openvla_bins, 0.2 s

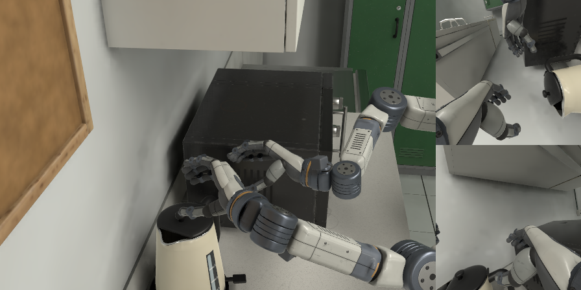R 48 58 1129, -88 42 23, -29 -85 44, 68, tips 15 5 124, 21 88 126, 4 88 125, -13 88 122, -28 91 109. L -50 90 971, -84 19 51, -20 77 -61, 56, tips 15 -11 125, 21 -82 125, 4 -82 125, -13 -83 122, -27 -85 109. Camera 915, -4 -86 -51

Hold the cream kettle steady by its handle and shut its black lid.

done
